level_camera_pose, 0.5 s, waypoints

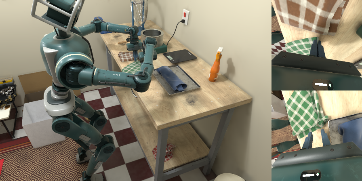R 56 687 1156, -11 94 32, 95 0 33, 29. L -9 738 1352, 7 98 -19, 94 0 35, 2. Base. Camera 1647, -1 61 79, 100 1 0
R514672539489594532595500533029 L498685588507598481594500535002 B500500500

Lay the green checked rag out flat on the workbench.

R514672540488594531587495548023 L498685588507598481594500535003
